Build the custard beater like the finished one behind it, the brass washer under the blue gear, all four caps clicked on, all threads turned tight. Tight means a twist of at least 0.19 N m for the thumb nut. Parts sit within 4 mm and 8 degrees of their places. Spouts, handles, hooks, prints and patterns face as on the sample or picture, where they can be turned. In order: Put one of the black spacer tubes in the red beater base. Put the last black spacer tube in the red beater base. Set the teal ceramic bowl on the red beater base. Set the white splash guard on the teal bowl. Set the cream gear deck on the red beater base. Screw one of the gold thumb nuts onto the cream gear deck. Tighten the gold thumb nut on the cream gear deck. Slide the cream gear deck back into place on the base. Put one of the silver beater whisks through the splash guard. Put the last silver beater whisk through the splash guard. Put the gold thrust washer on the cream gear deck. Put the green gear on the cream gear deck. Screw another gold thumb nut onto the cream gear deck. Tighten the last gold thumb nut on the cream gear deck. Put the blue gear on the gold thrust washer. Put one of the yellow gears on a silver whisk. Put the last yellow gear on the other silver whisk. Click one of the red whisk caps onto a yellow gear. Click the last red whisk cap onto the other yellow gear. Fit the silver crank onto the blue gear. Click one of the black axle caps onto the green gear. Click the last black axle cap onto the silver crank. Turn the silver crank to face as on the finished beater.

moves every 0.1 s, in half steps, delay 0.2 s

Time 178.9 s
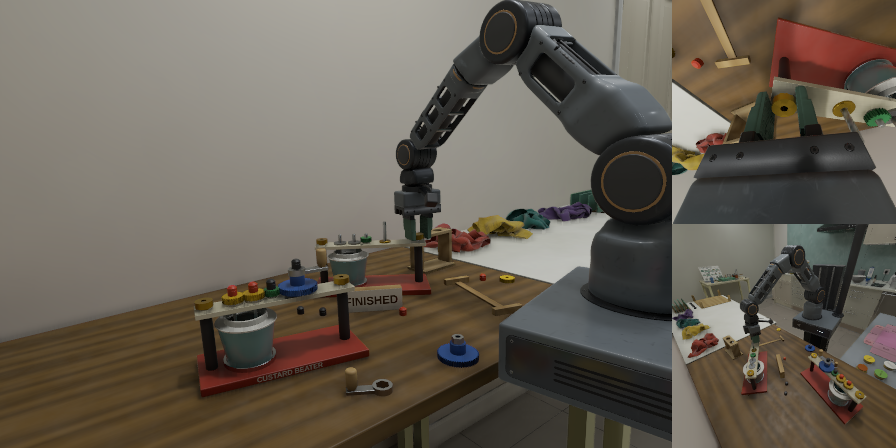C511 R547564503500600500405500470028e580465442

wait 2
R500500500500544500500
R500500500500588500500
R500500500500606500500
R500500500500606500500
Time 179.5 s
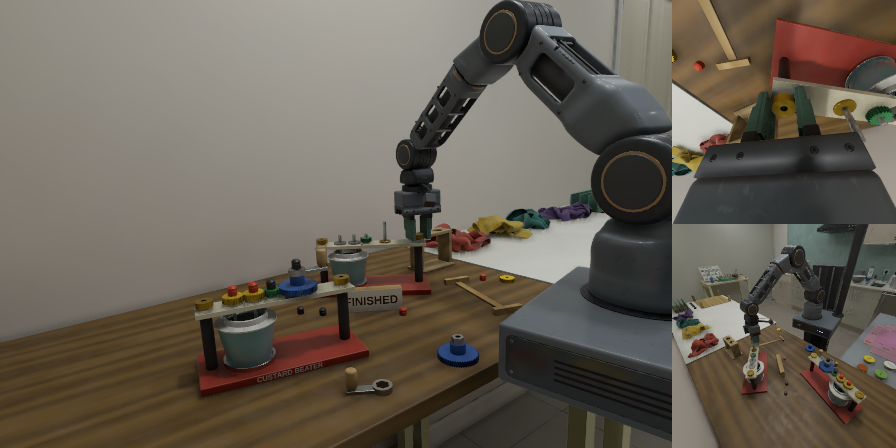C511 R547564503500600500402500481027e580465442

R500500500500608500500
R500500500500608500500
R500500500500608500500
R500500500500608500500
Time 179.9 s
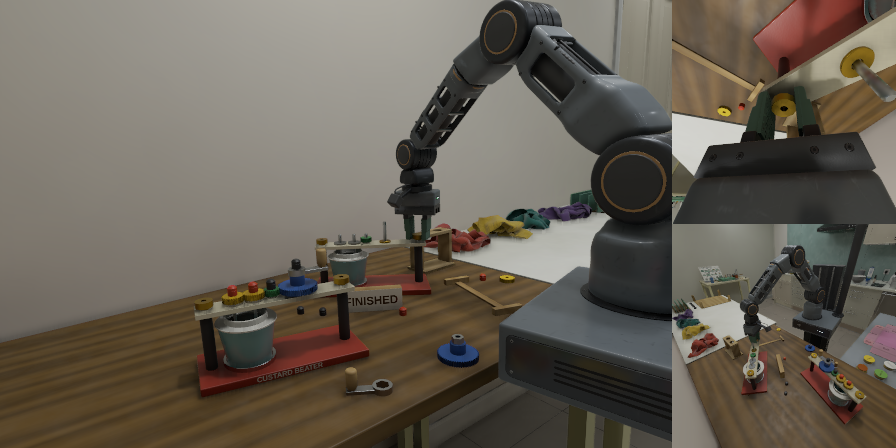C511 R547564503500600500417500555027e580465442

R500500500500610500500
R500500500500610500500
R500500500500608500500
R500500500500608500500
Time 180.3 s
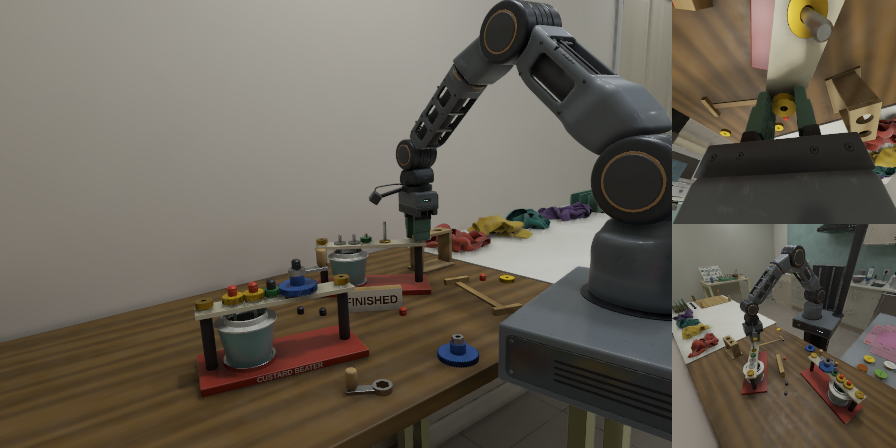C511 R547564503500600500480500598027e580465442

R500500500500608500500
R500500500500608500500
R500500500500610500500
R500500500500610500500
